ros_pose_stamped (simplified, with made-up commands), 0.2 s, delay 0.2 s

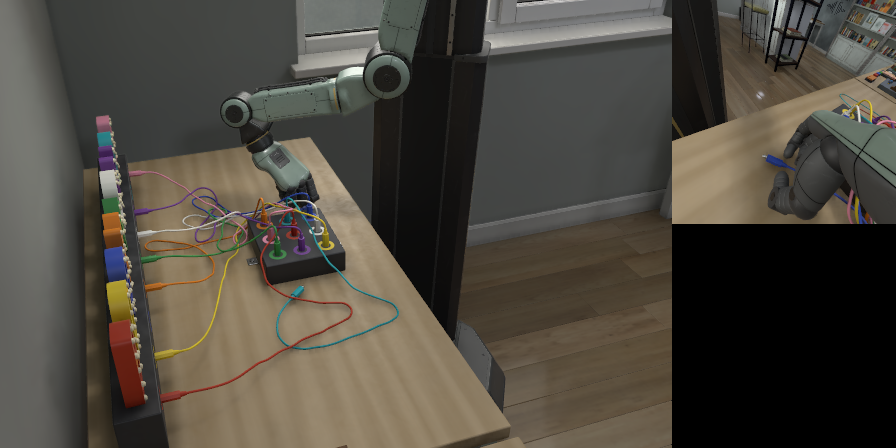R 116 -269 28, -28 1 -96, 45 88 -13, 13, tips 22 33 129, 24 78 130, 8 52 89, -14 48 80. Base. Camera 1432 187 840, -82 -22 -53, -26 97 -1
pose: {position: {x: 0.1159, y: -0.2687, z: 0.0282}, orientation: {x: -0.239, y: -0.961, z: 0.031, w: 0.138}}
gripper: {position: 0.0129}
thumb: {thumb_x: 0.0223, thumb_y: 0.0328, thumb_z: 0.1287}
index: {index_x: 0.0236, index_y: 0.0775, index_z: 0.1304}
middle: {middle_x: 0.0083, middle_y: 0.0521, middle_z: 0.0891}
ring: {ring_x: -0.0136, ring_y: 0.0484, ring_z: 0.0795}
base: {forward: 0.0000, left: 0.0000, turn_left: 0.000}

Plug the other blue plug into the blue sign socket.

pose: {position: {x: 0.1201, y: -0.2713, z: 0.0277}, orientation: {x: -0.237, y: -0.957, z: 0.037, w: 0.164}}
gripper: {position: 0.0079}
thumb: {thumb_x: 0.0222, thumb_y: 0.0358, thumb_z: 0.1281}
index: {index_x: 0.0236, index_y: 0.0739, index_z: 0.1299}
middle: {middle_x: 0.0083, middle_y: 0.0521, middle_z: 0.0881}
ring: {ring_x: -0.0136, ring_y: 0.0483, ring_z: 0.0793}
